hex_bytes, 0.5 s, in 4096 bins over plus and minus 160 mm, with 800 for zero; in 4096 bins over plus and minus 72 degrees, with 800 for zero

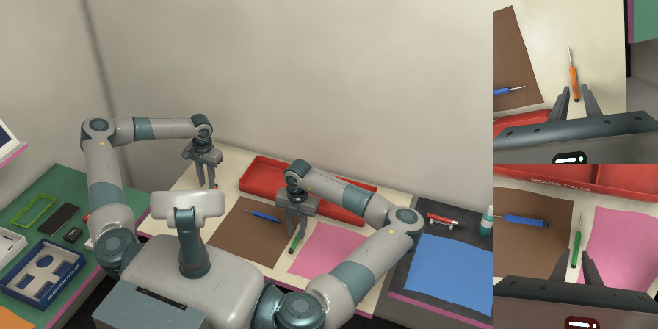R 109 1280 1154, 0 100 0, 90 0 -43, 30. L -199 1273 1398, 0 100 0, -88 0 48, 31. Base. Camera 1329, -3 65 76, 100 4 0

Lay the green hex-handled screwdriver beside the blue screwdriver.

7F180B91E800800800C32800800800800800800C22800800800
